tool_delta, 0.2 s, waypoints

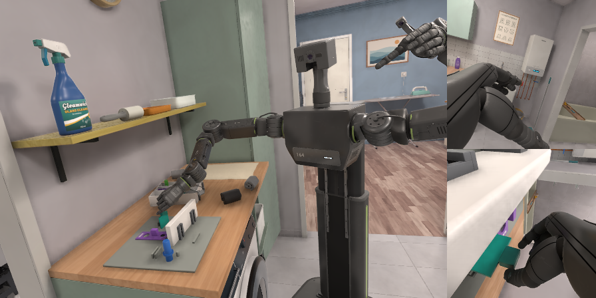R -304 441 944, -74 64 22, -28 0 -96, 21, tips 12 16 105, 12 63 106, 6 37 62, -8 34 56, -18 33 50. L 346 -22 545, -91 40 -12, 2 34 94, 81, tips 13 10 103, 18 -89 104, 3 -89 105, -11 -90 102, -24 -88 86. Base. Camera 521, -3 23 97, 99 12 0

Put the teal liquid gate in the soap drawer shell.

R505500504500500500493t500504500i500493500r500500500l500500500 L500500500500500500500 B500500500
